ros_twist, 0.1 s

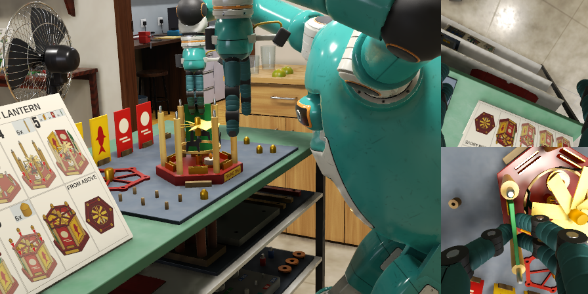R 406 -216 158, -1 8 -100, 5 100 8, 0, tips 0 -9 145, 12 7 147, -12 8 146. L 327 354 254, 0 1 -100, 11 99 1, 126, tips 0 75 145, 12 -74 147, -12 -74 147. Base. Camera 355 1257 445, 0 -97 -26, -100 1 -4

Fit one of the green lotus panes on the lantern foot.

right_twist: {linear: {x: 0.001, y: 0.000, z: -0.044}, angular: {x: 0.00, y: 0.01, z: -0.35}}
right_gripper: {position: 0.000}
right_thumb: {thumb_x: 0.000, thumb_y: -0.034, thumb_z: 0.020}
right_index: {index_x: 0.000, index_y: 0.015, index_z: 0.008}
right_middle: {middle_x: 0.000, middle_y: 0.006, middle_z: 0.010}
left_twist: {linear: {x: 0.000, y: 0.000, z: 0.000}, angular: {x: 0.00, y: 0.00, z: 0.00}}
left_gripper: {position: 0.126}
left_thumb: {thumb_x: 0.000, thumb_y: 0.000, thumb_z: 0.000}
left_index: {index_x: 0.000, index_y: 0.000, index_z: 0.000}
left_middle: {middle_x: 0.000, middle_y: 0.000, middle_z: 0.000}
cmd_vel: {linear: {x: 0.000, y: 0.000}, angular: {z: 0.00}}
